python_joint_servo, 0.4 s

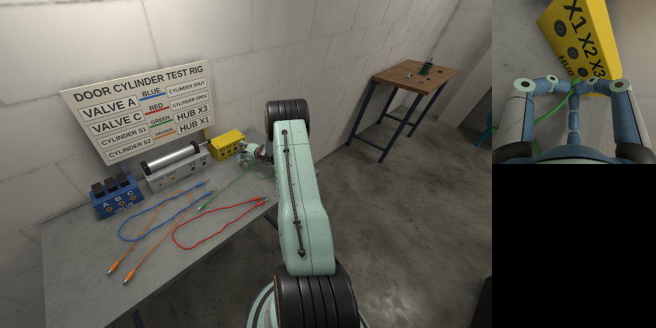R joints 53 57 90 119 46 -88, 522 -489 44, 86 -17 -48, 7 -89 44, 9, tips 0 -14 132, 8 4 130, -12 7 132. Torso joints 305. Base. Camera 19 143 704, 44 -59 -68, -80 -59 0
arm.servo_j([0.932, 0.995, 1.567, 2.082, 0.797, -1.531])
arm.gripper.move(0.009)
arm.move_thumb(0.000, -0.014, 0.132)
arm.move_index(0.008, 0.004, 0.130)
arm.move_middle(-0.012, 0.007, 0.132)
torso.move(0.305)
base.move(0.000, 0.000, 0.000)

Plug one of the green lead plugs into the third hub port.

arm.servo_j([0.925, 1.006, 1.543, 2.087, 0.798, -1.523])
arm.gripper.move(0.000)
arm.move_thumb(0.000, -0.011, 0.130)
arm.move_index(0.007, 0.003, 0.129)
arm.move_middle(-0.008, 0.004, 0.130)
